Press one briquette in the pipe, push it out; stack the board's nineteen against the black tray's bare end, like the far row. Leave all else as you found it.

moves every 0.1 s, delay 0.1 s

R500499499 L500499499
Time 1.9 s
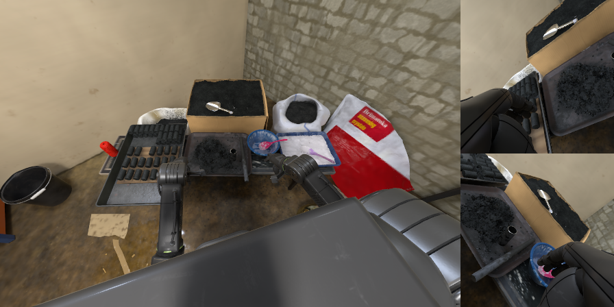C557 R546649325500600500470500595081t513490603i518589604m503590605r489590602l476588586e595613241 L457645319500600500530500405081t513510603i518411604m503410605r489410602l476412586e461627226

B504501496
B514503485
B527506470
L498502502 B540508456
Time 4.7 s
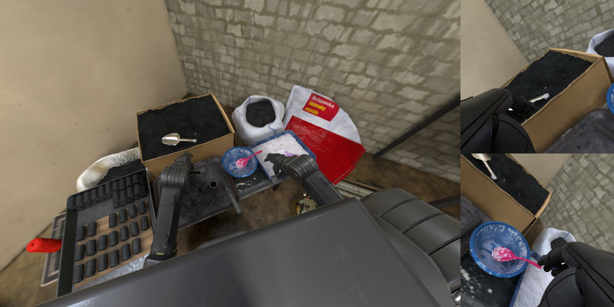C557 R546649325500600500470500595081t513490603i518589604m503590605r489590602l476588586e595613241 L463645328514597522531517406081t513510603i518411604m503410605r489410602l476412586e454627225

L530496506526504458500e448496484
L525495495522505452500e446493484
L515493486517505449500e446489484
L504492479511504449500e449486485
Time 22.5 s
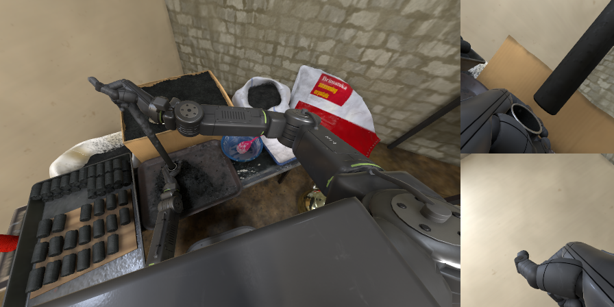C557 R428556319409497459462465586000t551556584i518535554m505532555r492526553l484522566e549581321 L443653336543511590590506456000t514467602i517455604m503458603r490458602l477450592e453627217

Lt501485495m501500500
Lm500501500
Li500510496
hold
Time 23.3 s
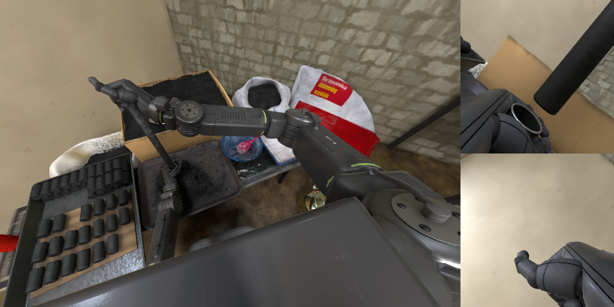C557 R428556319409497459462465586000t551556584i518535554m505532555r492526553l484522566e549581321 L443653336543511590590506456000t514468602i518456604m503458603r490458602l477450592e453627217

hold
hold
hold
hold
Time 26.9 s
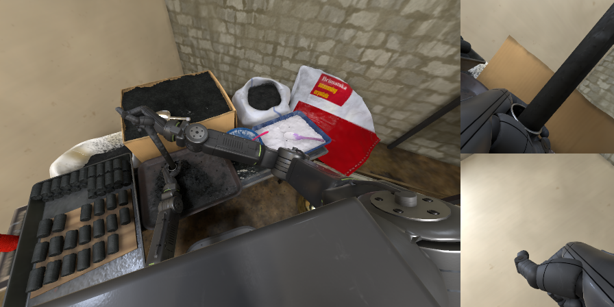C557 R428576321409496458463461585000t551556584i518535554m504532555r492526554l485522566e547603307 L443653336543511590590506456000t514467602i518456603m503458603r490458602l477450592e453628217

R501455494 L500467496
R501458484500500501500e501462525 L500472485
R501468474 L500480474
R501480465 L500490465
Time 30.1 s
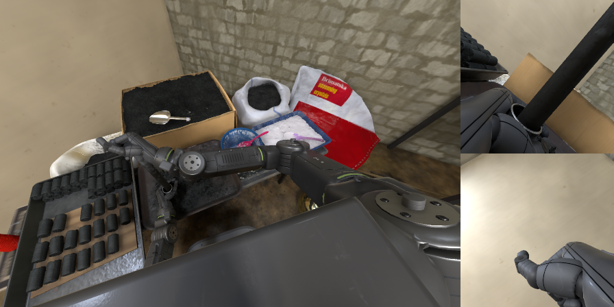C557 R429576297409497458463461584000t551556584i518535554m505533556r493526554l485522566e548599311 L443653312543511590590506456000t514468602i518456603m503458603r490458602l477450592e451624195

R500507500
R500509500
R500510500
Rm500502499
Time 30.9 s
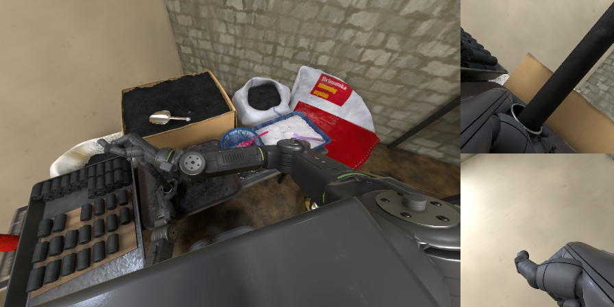C557 R429577297409499458462461584000t551556584i518535554m505533557r493526554l484522565e548599311 L443653312543511590590506456000t514468602i518456603m503458603r490458602l477450592e451624195

Rm497500493
R499507500
R499509500
R499510500i501500500m501502496
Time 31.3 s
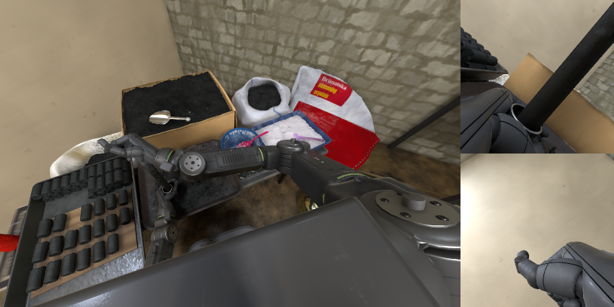C557 R429577297409498458462461584000t551556584i517535553m504532557r493526554l484522565e548599310 L443653312543511590590506456000t514468602i518456603m503458603r490458602l477450592e451624195

Ri501500501m502502495l500500499
Rm503501494l499500498
Ri500501501m501500493
Rm499500493
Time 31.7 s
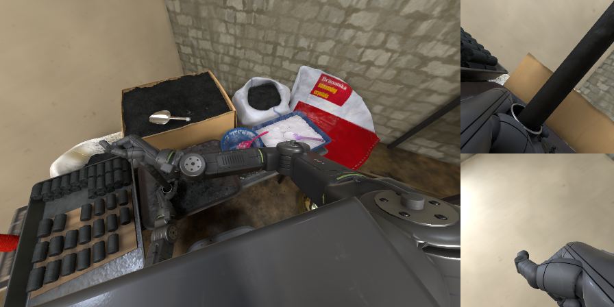C557 R429578297409498459463461584000t551556584i518535554m506533557r493526554l483522564e548600310 L443653312543511590590506456000t514468602i518456603m503458603r490458602l477450592e451624195

Ri499502500m497500493
hold
R500494500 L500496500
R500478500i500500499m499502497 L500489500
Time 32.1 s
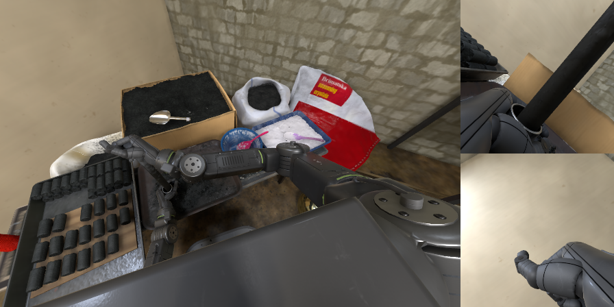C557 R429578297409497459463461584000t551556584i517536554m505532556r493526554l483522563e548601309 L443653312543511590590506456000t514468602i518456603m503458603r490458602l477450592e451624195

R503463502i501499499m499502496 L503481502
R510453504 L509475504
R518463508i501500499m498501494 L517480509
R525480514i500501499m498501493 L525491514
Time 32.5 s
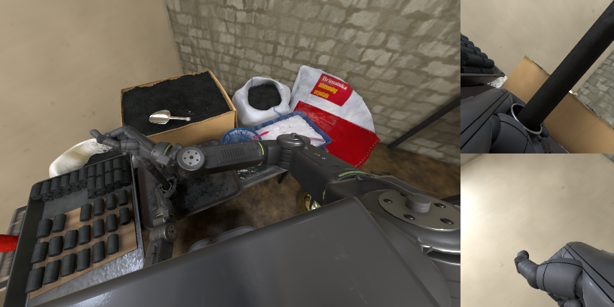C557 R430568297409495459463462585000t551556584i518534553m505533557r492526553l483522563e548594314 L444647312543511590590506456000t514468602i518456603m503458603r490458602l477450592e454623193

R524500514i500502500 L524505514
R517514510 L517516510
R508520504 L508520504
R503519501i499501501m501503497 L503519500
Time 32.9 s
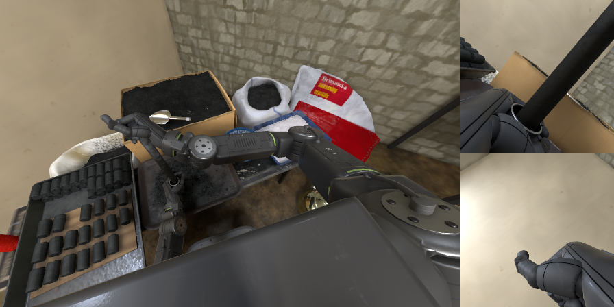C557 R437565301409494459464463585000t551556584i518535553m504532556r492526553l482522563e556592315 L451647317543511590590506456000t514468602i518456603m503458603r490458602l477450592e460624197

R501517499i499501502 L500513499
R501517499i498501502m502502497
R500516499502500500500i499501501m501502495
R500515499i500501500m500501494
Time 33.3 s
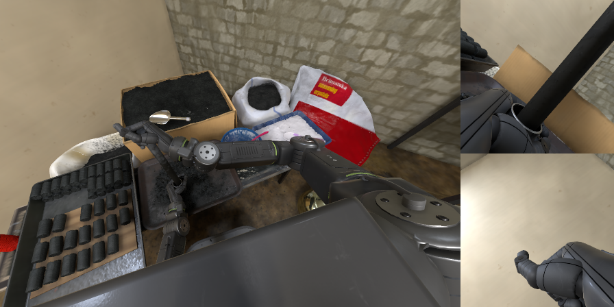C557 R438572302409494459464462585000t551556584i517535554m506533557r492526553l482522563e558598311 L452652317543511590590506456000t514468602i518456603m503458603r490458602l477450592e459625199

R500510499i501501499m498500493
hold
L501501499
R500500500m499503497
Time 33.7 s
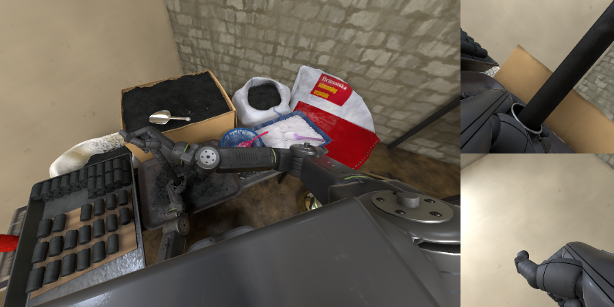C557 R438576302409494459464462585000t551556584i517535553m505532556r492526553l482522563e558602308 L452652317543511589590506456000t514468602i518456603m503458603r490458602l477450592e459625199

Rl500500499
Rl499500499
Rm499501495
R500501499i501500499m499501493
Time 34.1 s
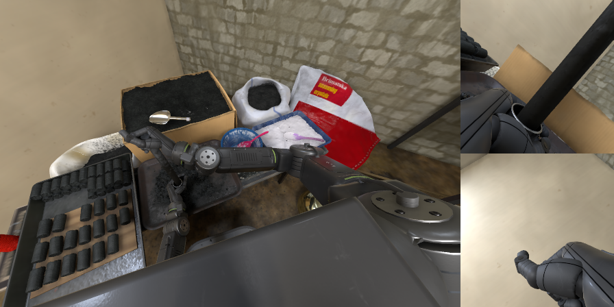C557 R438576302409494459464462585000t551556584i517535553m505533557r492526553l482522562e558602308 L452652317543511589590506456000t514468602i518456603m503458603r490458602l477450592e459625199

R500503499
R500504499
hold
Ri499501501m500503497
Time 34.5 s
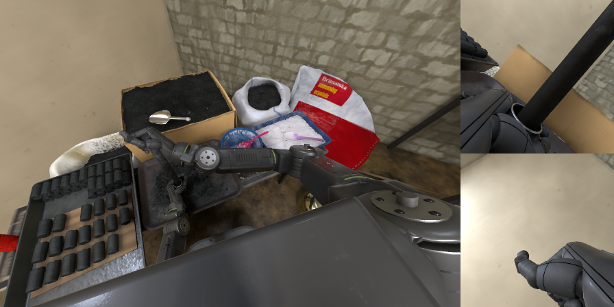C557 R438577302409494459464462585000t551556584i518535553m505532556r492526553l481522562e558602307 L452653317543511589590506456000t514468602i518456603m503458603r490458602l477450592e459625199

Ri498502502
Rm500502496
Rm499501494
Rm498500493
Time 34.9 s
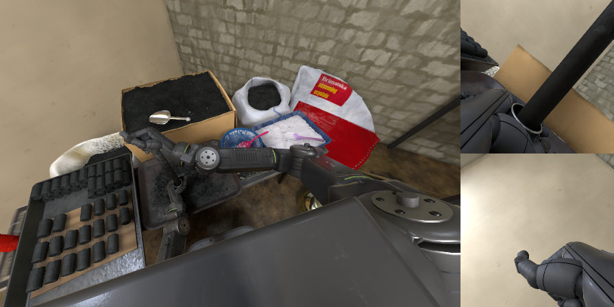C557 R438577302409495459464461585000t551556584i516536554m505533557r492526554l481522562e558602308 L452653318543511589590506456000t514468602i518456603m503458603r490458602l477450592e459625200

R500496499i501501499 L500498499
R500482499 L500492499
R502468498 L502485498
R507458494 L507478494
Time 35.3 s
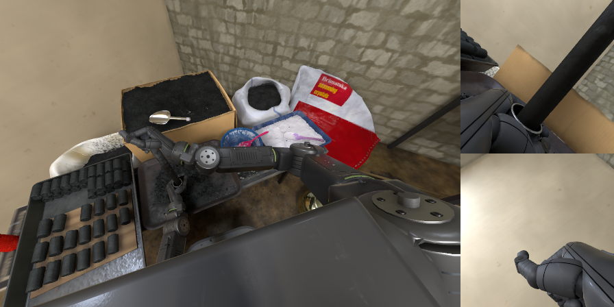C557 R438574302409494459464462585000t551556584i517535554m504532556r492526553l481522562e558598311 L452651317543511589590506456000t514468602i518456603m503458603r490458602l477450592e460624198

R513462488i500500499m500503497 L513477488
R520477482m501502497 L519486482e511492482
R522495481m501502496 L521500481e504493484
R517512485i501501500m500501495 L516513485
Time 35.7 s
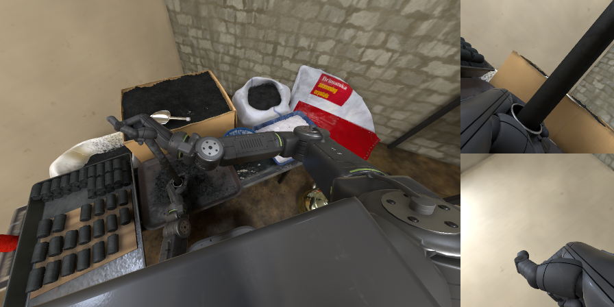C557 R442563299409494459464462585000t551556584i517535553m505533557r492526553l481522562e559590316 L456645314543511589590506456000t514468602i518456603m503458603r490458602l477450592e464622194

R509520491m499501494 L509520492
R503520496i501502501m498501493 L504520497
R501517498 L501514499
R500516499e504516487 L500508499
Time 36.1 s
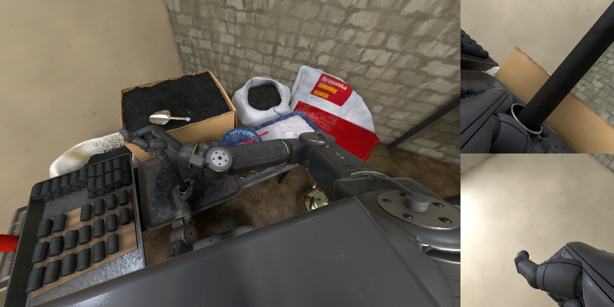C557 R446569295409494459464462585000t551556584i518535553m505532556r492526553l481522562e564595312 L460651311543511590590506456000t514468602i518456603m503458603r490458602l477450592e462622193

R500517499e504516487
R500515500 L500502499
R500511500
R500506500
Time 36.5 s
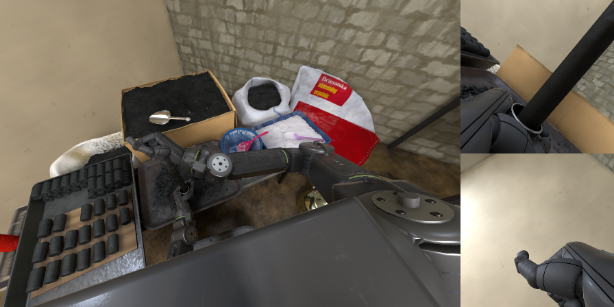C557 R446574295409494459464462585000t551556584i518535554m504532556r492526553l481522562e565600308 L460653311543511590590506456000t515468602i518456603m503458603r490458602l477450592e461622194

R500503499
hold
hold
hold
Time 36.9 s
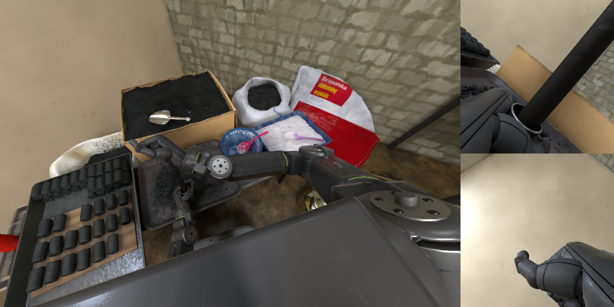C557 R446576295409494459464462585000t551556584i518535554m504532556r492526553l481522562e565601307 L460653311543511589590506456000t515468602i518456603m503458603r490458602l477450592e462622193

R500502500 Lt499485495
R500504499
R500504499
hold
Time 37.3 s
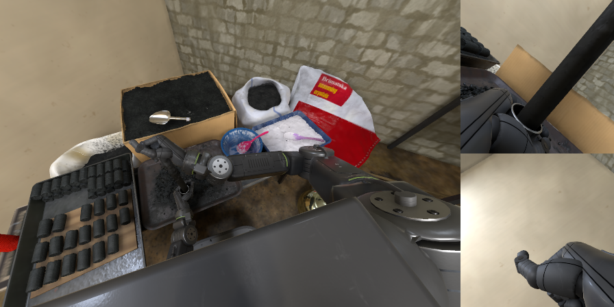C557 R446577295409494459464462585000t551556584i518535554m504532556r492526553l481522562e565602306 L460653311543511589590506456000t514468602i518456603m503458603r490458602l477450592e462622193

R500502500
hold
hold
Ri499500499m500503497
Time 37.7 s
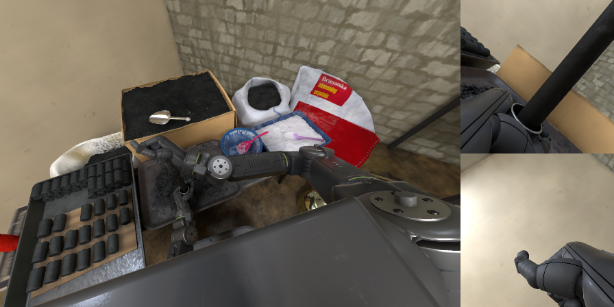C557 R446577295409495459464461585000t551556584i518535554m504532556r492526553l481522562e565601307 L460653311543511589590506456000t514468602i518456603m503458603r490458602l477450592e461623194

R500496500i498500499 L500498499
R500483500i497499499m500502496 L500493499
R502470501m500501495 L502487500
R508462503i499500500m499501494 L508481503
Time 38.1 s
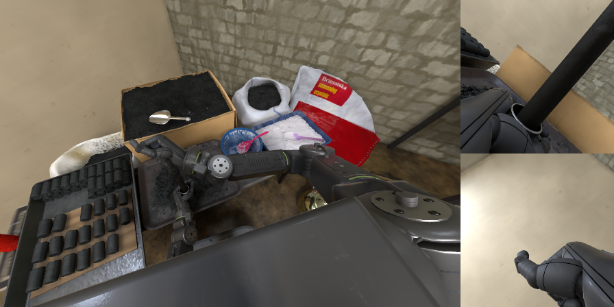C557 R446574295409495459464462585000t551556584i516534553m505533557r492526553l481522562e565598310 L460651311543511589590506456000t514468602i518456603m503458603r490458602l477450592e463622193

R516465506i501502500m499501493 L516480506e513498501
R525479509 L525487510e512500508
R527494510 L527499511e506503512
R521509508 L521511508e497505514
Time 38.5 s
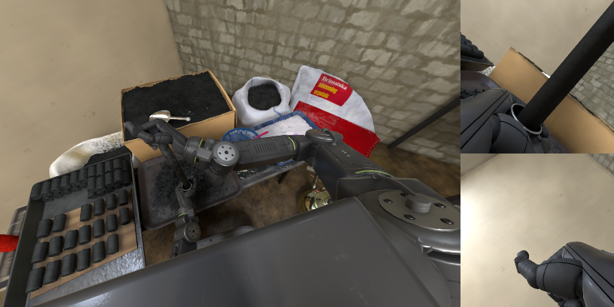C557 R451564297409494459464462585000t551556584i516535553m505532556r492526553l481522562e569591314 L465646313543511590590506456000t513468602i518456603m503458603r490458602l477450592e466622193

R512517504 L511517504e488506512
R504518501 L504517501e485505509
R500517500 L501513500
R500516499 L500508499
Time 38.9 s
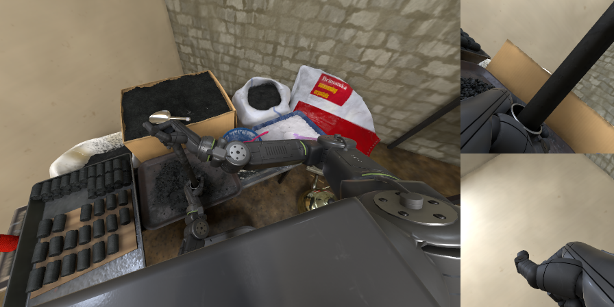C557 R456569300409494459464462585000t551556584i516535553m505532556r492526553l481522562e576595308 L470651315543511590590506456000t513468602i518456603m503458603r490458602l477450592e463624198

R500517499
R500515499
R499512499
hold
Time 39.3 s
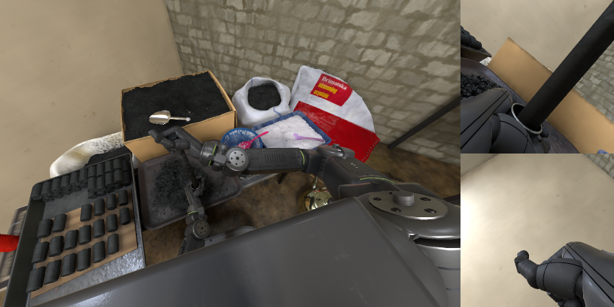C557 R456574300409494459464462585000t551556584i516535553m505532556r492526553l481522562e576599305 L470653315543511589590506456000t514468602i518456603m503458603r490458602l477450592e462624198

hold
hold
hold
hold
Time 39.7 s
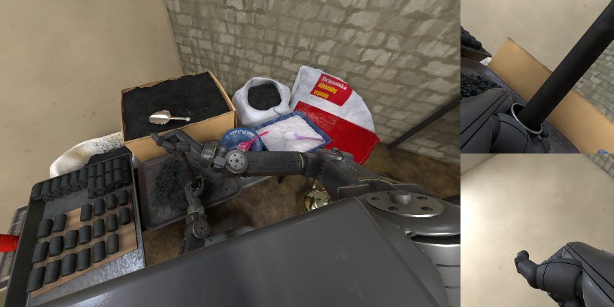C557 R456576300409494459464462585000t551556584i516535553m505532556r492526553l481522562e576601303 L470653315543512589590506456000t514468602i518456603m503458603r490458602l477450592e463624198

R500499500
R500498500
hold
hold
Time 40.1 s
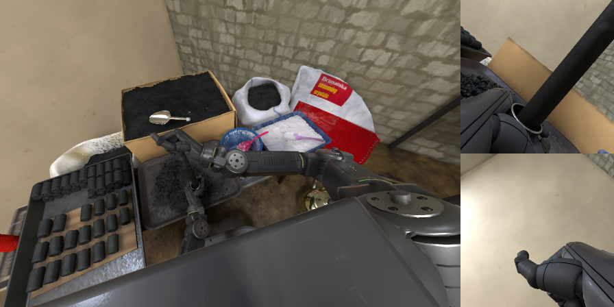C557 R456576300409494459464462585000t551556584i516535553m505532556r492526553l481522562e576601303 L470653315543512589590506456000t514468602i518456603m503458603r490458602l477450592e463624198

hold
hold
R500501499
R500502499
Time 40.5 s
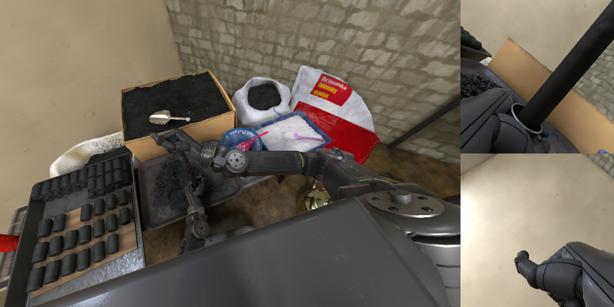C557 R456576300409494459464462585000t551556584i516535553m505532556r492526553l481522562e576601303 L470653315543512589590506456000t514468602i518456603m503458603r490458602l477450592e463624198

R500502499
hold
hold
hold
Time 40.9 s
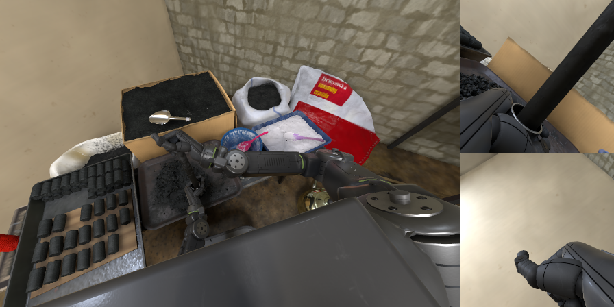C557 R456576300409494459464462585000t551556584i517535553m505532556r492526553l481522562e576601303 L470653315543512589590506456000t514468602i518456603m503458603r490458602l477450592e463624198

hold
hold
R500501499 Lt501485495i499507498l499502500
R500502499
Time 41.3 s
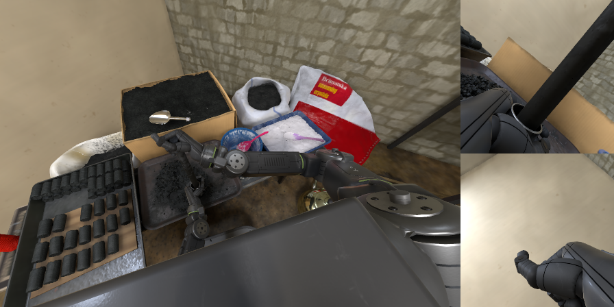C557 R456576300409494459464462585000t551556584i517535553m505532556r492526553l481522562e576601303 L470653315543512589590506456000t514468602i518456603m503458603r490458602l477450592e463624198

hold
hold
hold
Lt500486495m500499500l500503499
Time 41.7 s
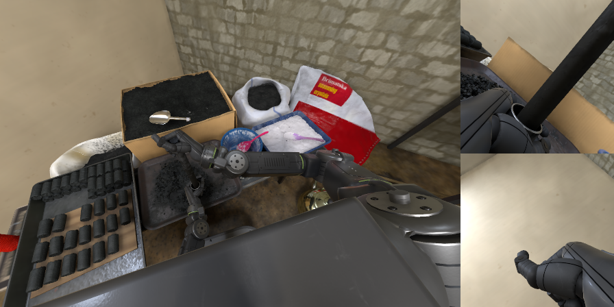C557 R456577300409494459464462585000t551556584i517535553m505532556r492526553l481522562e577601303 L470653315543511589590506456000t514468602i518455604m503458603r490458602l476450592e462624198

R499499500 L499500499
R499488500 L500495499t500487496
R500474501 L500489500t500485495l500501500e501499497
R503463505 L502482504i499510496m500501500e504499499
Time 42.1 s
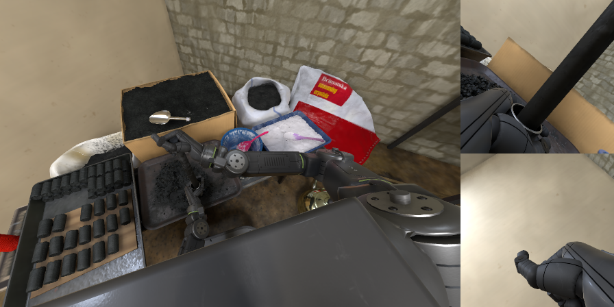C557 R456576300409494459464462585000t551556584i517535553m505532556r492526553l481522562e576600303 L470652315543511589590506456000t514468602i518455604m503458603r490458602l477451592e463624198

R505462511 L505479511e507500504
R509474519 L509484519e506503515
R512489525 L512494525i498508497e500506525
R510505522 L510507521e489508527
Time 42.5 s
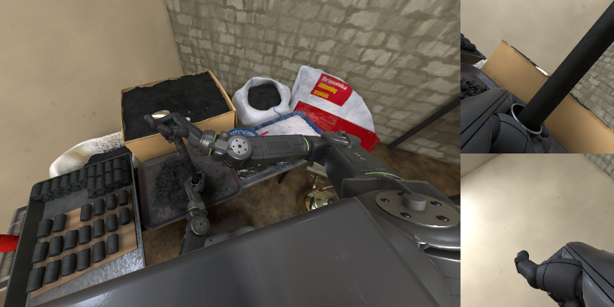C557 R458564305409494459464462585000t551556584i517535553m505532556r492526553l481522562e579589311 L472646320543511590590506456000t514468602i518456604m503458603r490458602l477450592e464624202

R506515513 L506515513e482507523
R502518504 L502518505
R501516500 L500515501
R500515499 L500509500
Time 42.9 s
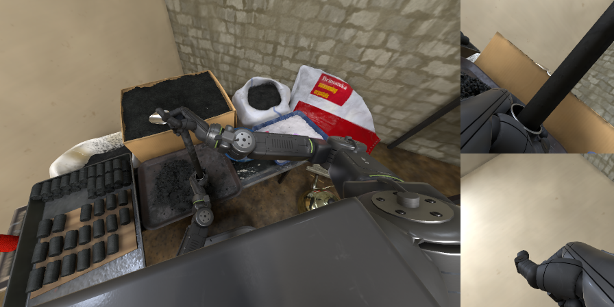C557 R460568309409494459464462585000t551556584i517535553m505532556r492526553l481522562e581594307 L475650324543511590590506456000t514468602i517456604m503459603r490458602l476450592e460626207

R500516500 L500505499
R500516499
R500513499
R500508499
